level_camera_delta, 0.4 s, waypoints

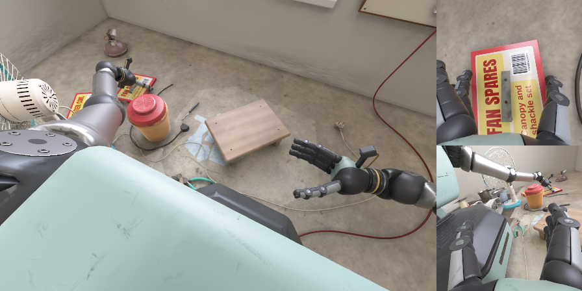R 203 428 177, -97 7 23, 24 25 94, 126, tips 0 -75 145, 23 74 147, 0 74 147, -23 74 147. L -430 680 776, 11 78 62, 89 20 -41, 126, tips 0 76 145, 23 -102 129, 0 -74 147, -23 -99 133. Camera 717, 0 87 49, 100 0 0

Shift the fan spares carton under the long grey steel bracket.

R500500500 L500498500500499500500t500500500i500500500m500500500r500497497
